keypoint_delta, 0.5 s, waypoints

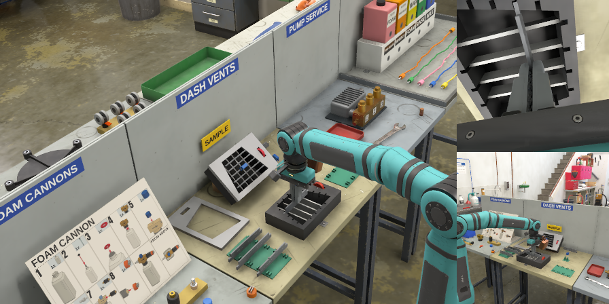R 116 1176 1396, 0 100 0, -77 0 63, 2. Camera 1234, -5 58 82, 100 8 0

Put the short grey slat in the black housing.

R500500500513499491489499510
